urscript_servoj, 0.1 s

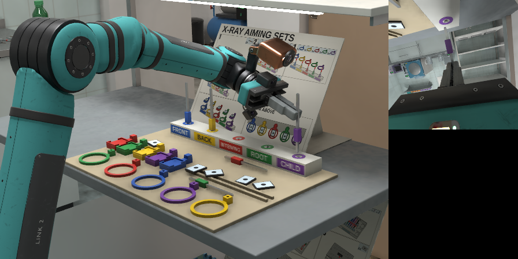R joints -35 17 92 -67 97 112, 754 234 137, 34 -88 -32, 93 36 0, 4. Camera 92 -961 545, 32 90 -31, 94 -35 -4
servoj([-0.6095, 0.2953, 1.5988, -1.1773, 1.6856, 1.9588])
rq_move(246)

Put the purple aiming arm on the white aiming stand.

servoj([-0.6087, 0.3032, 1.5951, -1.1768, 1.6832, 1.9626])
rq_move(255)
